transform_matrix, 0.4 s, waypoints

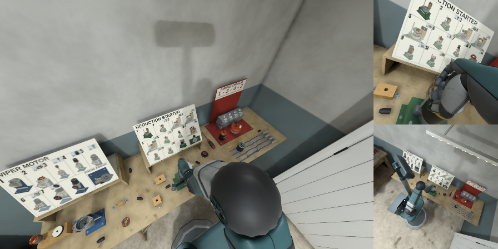R 61 494 217, -21 17 -96, 34 94 9, 6, tips 15 32 105, 18 62 108, 6 44 67. Base. Head 62 50. Camera -24 241 961, 30 57 -77, 88 -47 0
matrix: -0.916 0.341 -0.209 0.061 0.310 0.936 0.167 0.494 0.253 0.088 -0.964 0.217; gripper: 0.006; thumb: 0.015 0.032 0.105; index: 0.018 0.062 0.108; middle: 0.006 0.044 0.067
base: 0.000 0.000 0.000
head: 1.081 0.871

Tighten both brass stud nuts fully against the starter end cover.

matrix: -0.999 -0.002 0.033 0.064 0.000 0.999 0.044 0.493 -0.033 0.044 -0.998 0.219; gripper: 0.007; thumb: 0.017 0.031 0.106; index: 0.018 0.062 0.109; middle: 0.006 0.044 0.073
